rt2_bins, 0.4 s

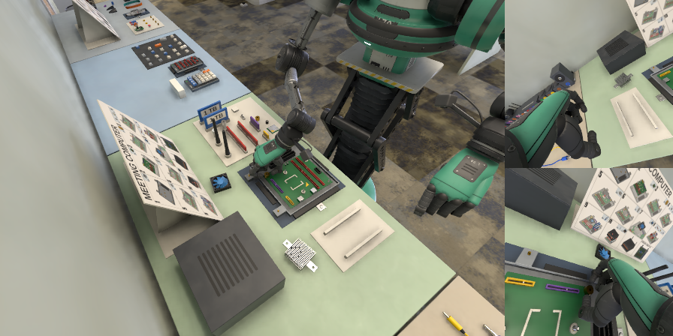R 491 -60 15, 1 2 -100, 86 -51 0, 14, tips 17 26 106, 17 67 108, 7 44 74, -10 40 66, -21 39 59. L 414 329 214, 1 0 -100, -100 2 -1, 24, tips 17 -20 107, 16 -74 108, 6 -44 74, -10 -40 66, -21 -39 59. Base. Camera 846 295 703, -39 -47 -79, -72 69 -5

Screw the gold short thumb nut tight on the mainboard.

0 128 128 128 126 128 185 217 128 128 128 128 128 128 128 128 128 128 128 128 128 128 128 128 128 128 128 128 128 190 128 128 128 128 128 128 128 128 128 128 128 128 128 128 128 128 128 128
